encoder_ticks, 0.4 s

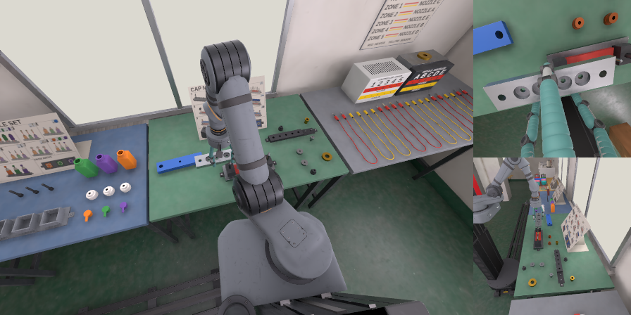R joints -31 16 35 125 -5 23 -28, 489 162 160, 0 0 -100, 60 -80 0, 82. Torso joints 872. Base. Head -8 57. Camera 10 160 893, 54 -7 -84, -13 -99 0
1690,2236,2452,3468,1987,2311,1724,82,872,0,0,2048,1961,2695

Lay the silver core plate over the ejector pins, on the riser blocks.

1803,2268,2419,3529,1983,2279,1600,70,872,0,0,2048,1961,2695
